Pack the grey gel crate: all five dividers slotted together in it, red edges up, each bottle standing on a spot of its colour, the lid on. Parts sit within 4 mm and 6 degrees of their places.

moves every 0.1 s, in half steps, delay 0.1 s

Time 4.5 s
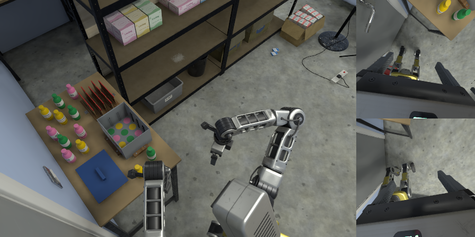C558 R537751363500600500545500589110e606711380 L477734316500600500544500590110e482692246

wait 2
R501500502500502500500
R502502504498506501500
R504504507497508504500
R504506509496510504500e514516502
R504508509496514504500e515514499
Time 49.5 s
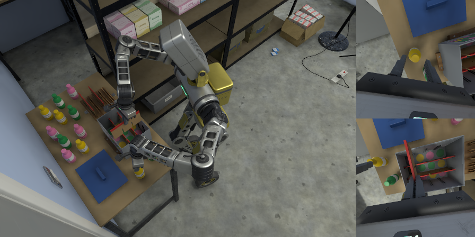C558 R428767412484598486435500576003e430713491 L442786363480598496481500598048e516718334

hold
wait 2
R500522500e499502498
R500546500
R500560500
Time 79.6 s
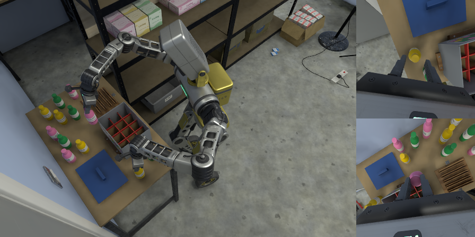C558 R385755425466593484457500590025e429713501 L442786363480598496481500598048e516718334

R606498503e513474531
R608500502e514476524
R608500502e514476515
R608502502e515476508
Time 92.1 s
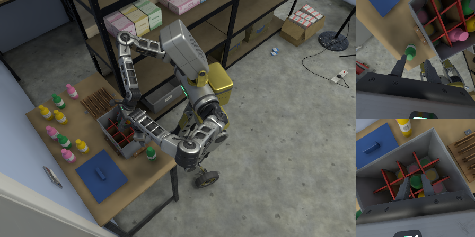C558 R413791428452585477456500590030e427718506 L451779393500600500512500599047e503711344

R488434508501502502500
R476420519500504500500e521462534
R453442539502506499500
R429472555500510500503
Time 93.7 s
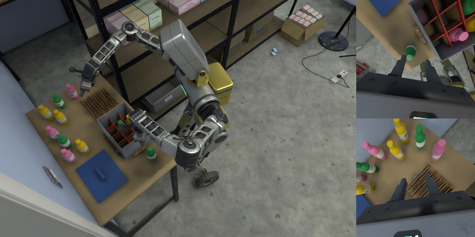C558 R350780477448585497495500600047e430725530 L451779393500600500512500599047e503711344

R418506563501514502500
R418506565501514502500
R420510564500512500500
R426514557498510501500
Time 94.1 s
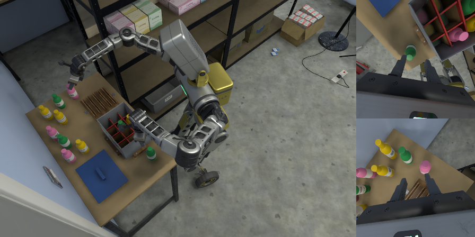C558 R332782491448585502504500600047e426730523 L451779393500600500512500599047e503711344

R444522541499508503500
R468526525501504502500
R485516510
hold
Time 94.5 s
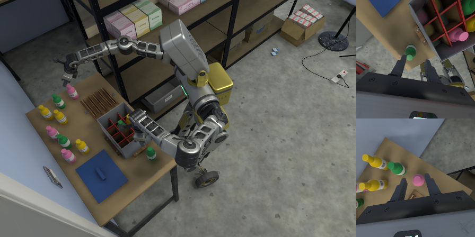C558 R326786496447585504507500600047e423736516 L451779393500600500512500599047e503711344

R499500498
hold
hold
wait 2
R500520500500502500500
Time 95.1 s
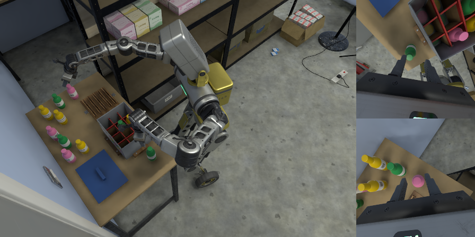C558 R326786496447585504507500600047e423736516 L451779393500600500512500599047e503711344

R500538500
R500542500
R500534500
R500522500
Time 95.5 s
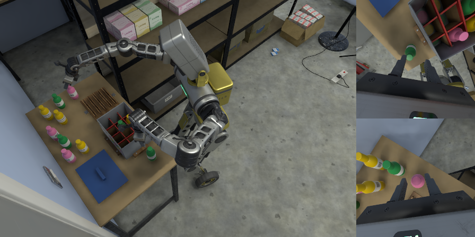C558 R326794496447585504508500600047e423740516 L451779393500600500512500599047e503711344

R500512500
hold
hold
R500500500500500500474
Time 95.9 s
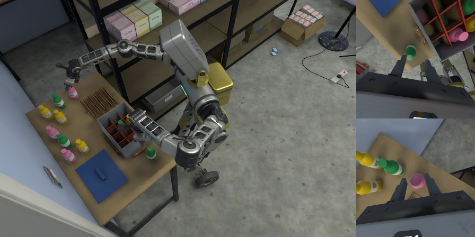C558 R326795496447585504508500600047e423740516 L451779393500600500512500599047e503711344

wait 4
R500500500500500500496
hold
hold
R500498500
R502482499
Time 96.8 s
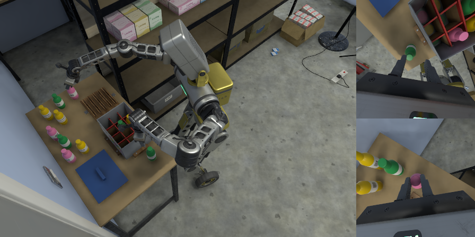C558 R326795496447585504508500600025e423740516 L451779393500600500512500599047e503711344

R509462496500498500500
R531448482500496500500e515452535
R556444470500494500500
R574450461500490500500
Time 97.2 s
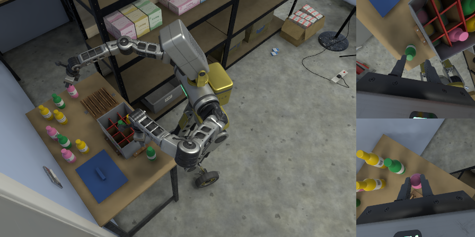C558 R330787494447585503506500600025e426732523 L451779393500600500512500599047e503711344

R583458456500488500500
R587464455499486498500
R586464453499484498500
R585462451500484500500
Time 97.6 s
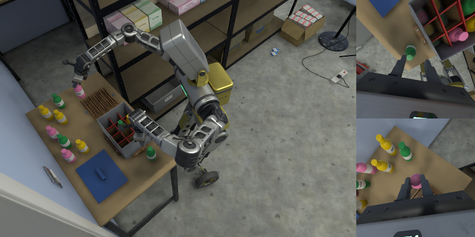C558 R348778484447585498496500600025e432724534 L451779393500600500512500599047e503711344

R587462450500484500500
R588462452500482500500e521476521
R586460453500482500500e521474514
R586460453499482498500
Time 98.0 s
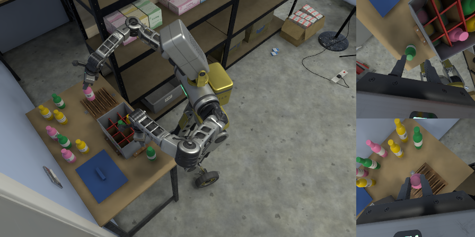C558 R370769472447585491482500598025e436719539 L451779393500600500512500599047e503711344

R585462451499482498500
R587462450500484500500
R587462450500484500500
R588464452500484500500
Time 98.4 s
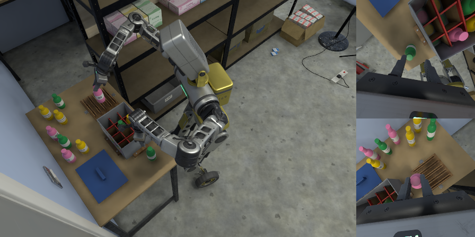C558 R389761462449585484469500595025e439714539 L451779393500600500512500599047e503711344

R588470452500484500500e509468487
R588480452499484498500e508468480
R584488454499488498500
R567496464500492500500
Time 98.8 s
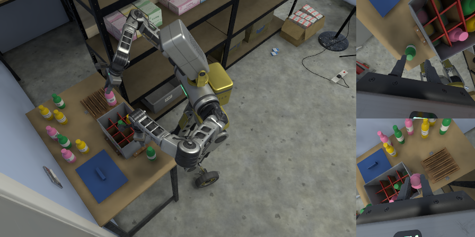C558 R406756453451585479460500592025e441708535 L451779393500600500512500599047e503711344

R547498474500494500500
R524498486
R506498495500498500500
R500500500
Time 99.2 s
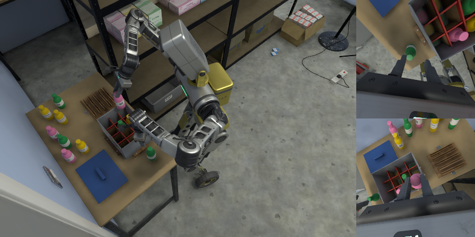C558 R414756448452585477457500590025e441706533 L451779393500600500512500599047e503711344

hold
hold
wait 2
R501520502
R501544502
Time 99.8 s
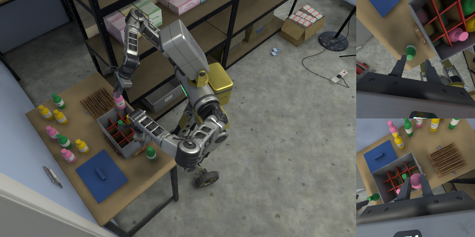C558 R414758448452585477457500590025e440707533 L451779393500600500512500599047e503711344

R500564500
R500574500e483518493
R503574501e484518490
R503570501e483522488 L500500500
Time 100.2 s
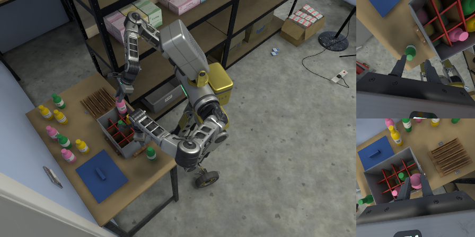C558 R414771448452585477457500590025e436711531 L451779393500600500512500599047e503711344

R500568500e480526487
R500568500e479526486
R500562500e482524487
R500554500
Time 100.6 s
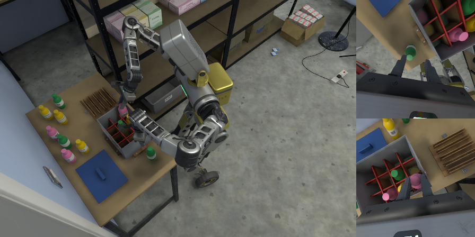C558 R414788448452585477457500590025e432717528 L451779393500600500512500599047e503711344

R502540499
R503524501
R501512502
hold
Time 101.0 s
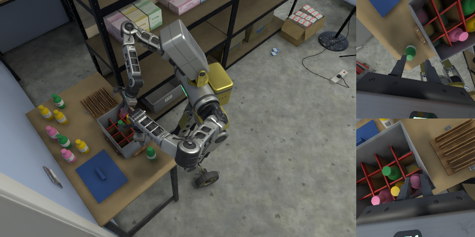C558 R414794448452585477457500590025e430720527 L451779393500600500512500599047e503711344

hold
R500500500500500500510
R500498500500500500505
hold
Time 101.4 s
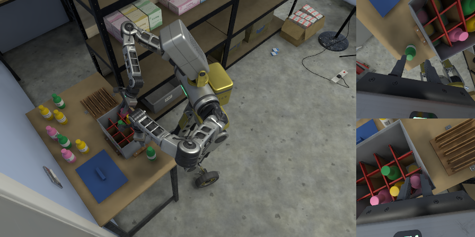C558 R414794448452585477457500590030e430720527 L451779393500600500512500599047e503711344

R500496500
R500480500
R498460501501502497500
R493442504500508496500
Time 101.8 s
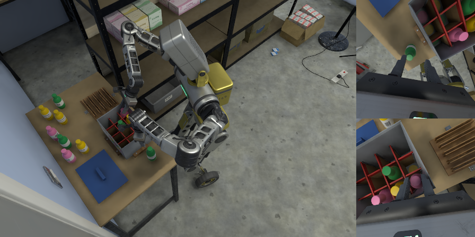C558 R414790448453585477457500590030e432718528 L451779393500600500512500599047e503711344

R487436504499514494503
R484452508500522491500
R482476509501528488507e505480487
R481490507502532486500
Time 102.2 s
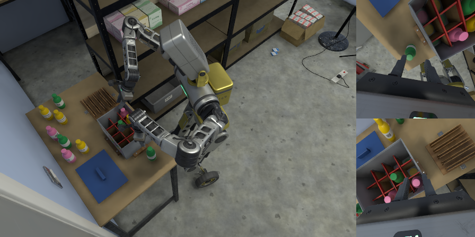C558 R411779450455588484472503596037e434713528 L451779393500600500512500599047e503711344

R484496508502532486505
R484498508500532487500
R485500510500532487504
R486500507501530488500
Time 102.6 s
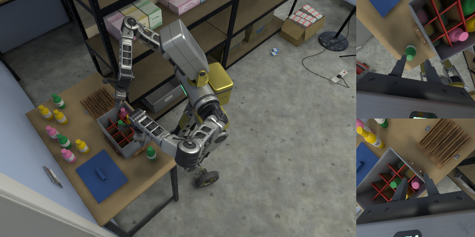C558 R408779451462592494493504600046e433712525 L451779393500600500512500599047e503711344

R486500507501530488500
R486498507500530487500
R486498507500530487500
R486500507500530487500
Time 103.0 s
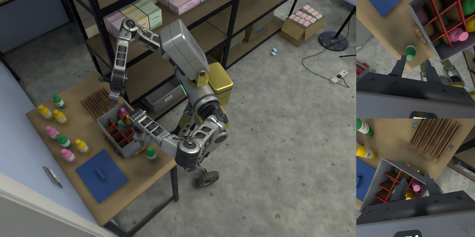C558 R405778453471596502517503599046e432713522 L451779393500600500512500599047e503711344

R484500508501528488503
R485498505500522491500
R488498504501516493500
R495500503
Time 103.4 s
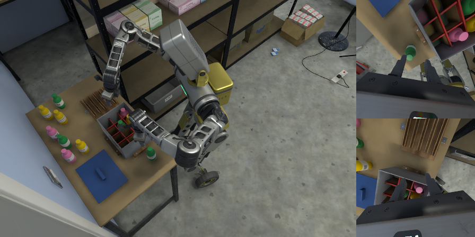C558 R401778455480598508537500593049e431714519 L451779393500600500512500599047e503711344

R498500501500502500500
hold
hold
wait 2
B497500495
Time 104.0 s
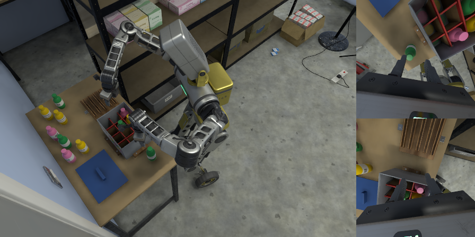C558 R401778455481598508538500593049e431714519 L451779393500600500512500599047e503711344

B488500481
R502500504 B478501463
B470501450
L502498504 B467501446
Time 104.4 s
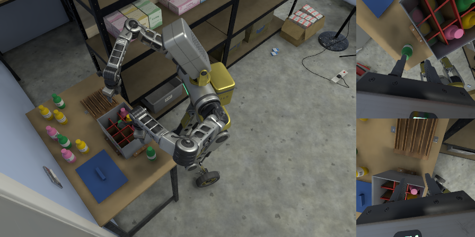C558 R407778467481598509545500590049e445714531 L453779401500600500520500598047e500711350

B471501451
B479501464
B491501483
L498502496 B507500491
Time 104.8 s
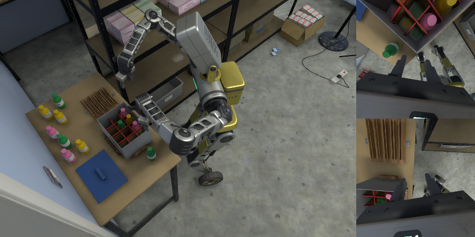C558 R421778487482598511556500583049e463714544 L457779416500600500533500595047e497711357

R496502496 B525500485
R495504498 B539499472
R495504503 L494502501 B548499463
Re504494498 B551498460
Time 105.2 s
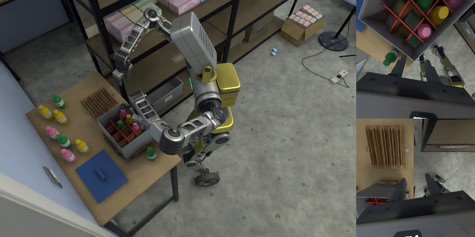C558 R411778492483598513561500579049e455714547 L443779419500600500538500592047e475711359

B546498464
B534499473
B517500486
R505496497 B504500499
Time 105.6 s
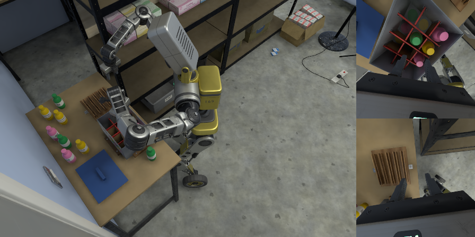C558 R395779503485598514568500573049e447713552 L420779427501600500547500588047e451711363

B498500511
B498500521
L499502498 B499500531
R499500498 B500500540
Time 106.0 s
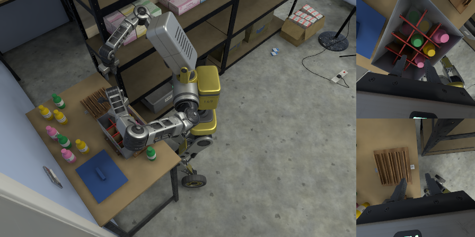C558 R394778496484598513564500577049e442713548 L423779422500600500542500591047e457711359

L501500497 B501500549
R499500498 B501500557
B500500563
R501500497 B500500569
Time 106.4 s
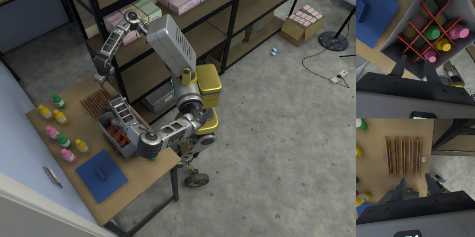C558 R390778478482598511552500585049e428713534 L429779408500600500529500596047e475711351

B500500573
B500500577
B500500579
B500500579
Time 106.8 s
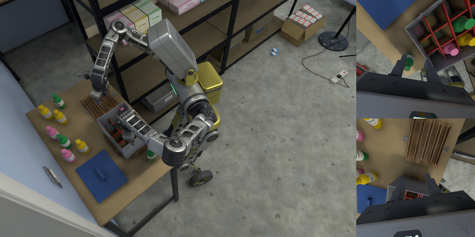C558 R389778448480598507532500595049e413713511 L443779390500600500506500600047e501711344

B500500578
B500500576
B500500572
B500500568
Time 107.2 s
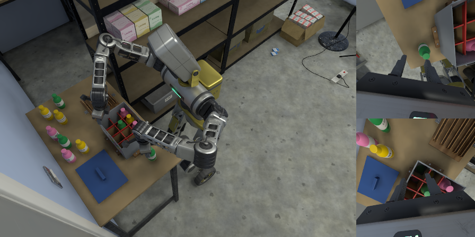C558 R396778415479598501506500600049e404713486 L463779373500600500480500598047e528711344

B500500562
B500500555
B500500546
R498500501 B500500537
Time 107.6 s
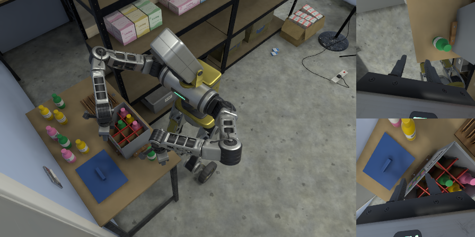C558 R404778397479598498490500600049e400713466 L477779366500600500465500594047e547711347

B500500528
B500500519
R498500501 L498500501 B500500509
R499500503
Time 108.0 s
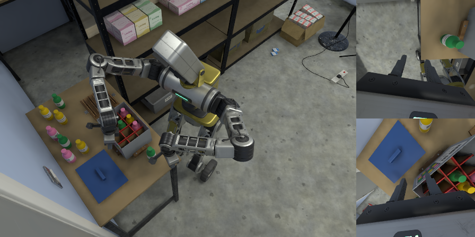C558 R409778389479598496482500598049e400713459 L485779363500600500457500590047e554711350

hold
hold
hold
R483502511 L487504511
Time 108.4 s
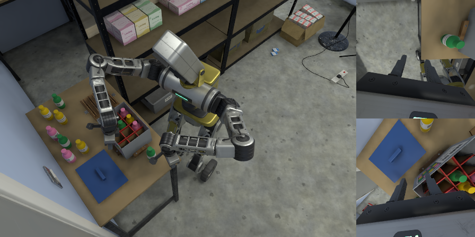C558 R409778389479598496482500598049e400713459 L484779364500600500458500591047e554711350

R463504525 L472508525
R444506539 L453512541
R428506549 L444516553
R419506553 L437518558e420492519
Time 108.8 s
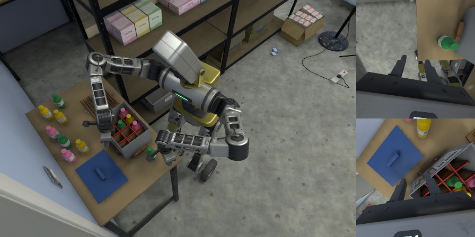C558 R400779395479598496482500598049e396716469 L477781370500600500458500591047e542710351

R418508556 L434518560
R418508556e489520559 L435516559
R417508557e493518557 L440516554
R416506555 L453514541
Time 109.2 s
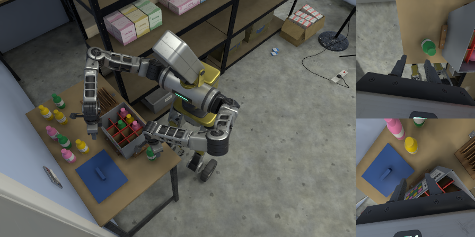C558 R381781408480598496482500598049e393721483 L463785383501600500457500591047e525710357

R418506556 L468510529
R418508556e495536543 L483504515
R418508556
R418506554
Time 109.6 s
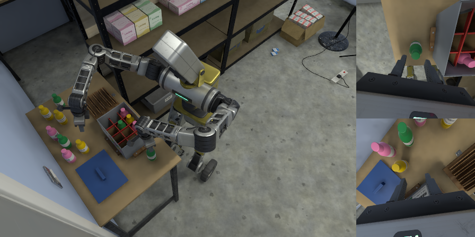C558 R363782420480598496482500598049e392728493 L457787388500600500457500591047e519711359

R418506554
R418506554
R416508555
R416508555
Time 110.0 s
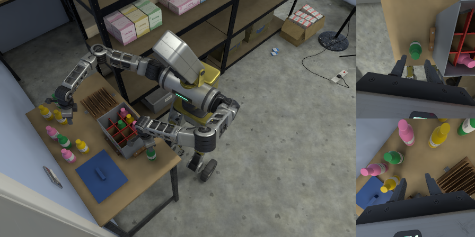C558 R342784434480598496482500598049e392732497 L457786388500600500458500591047e520711359

R418508556
R422506554
R424506549e495498476
R439504539
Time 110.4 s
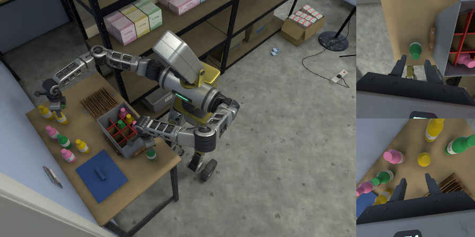C558 R327786444480598496482500598049e391733494 L457786388500600500458500591047e520711359

R458502528
R479502512
R495500503
hold
